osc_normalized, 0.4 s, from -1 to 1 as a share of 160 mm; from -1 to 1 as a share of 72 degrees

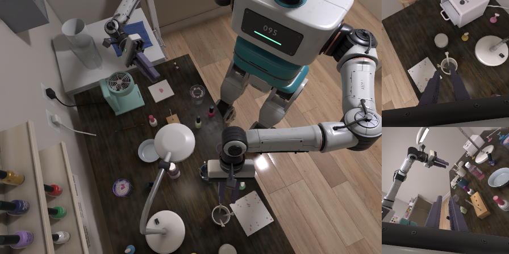R 425 -292 236, 21 95 -22, 41 -29 -86, 18. L 625 184 189, 35 26 -90, 61 -79 0, 27. Base. Camera 755 174 994, -30 -27 -91, -61 79 -4

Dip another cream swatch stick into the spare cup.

[0.000, 0.000, 0.000, 0.000, 0.000, 0.000, 0.72, 0.258, 0.153, -0.181, 0.005, -0.003, 0.071, 0.57, 0.000, 0.000, 0.000]
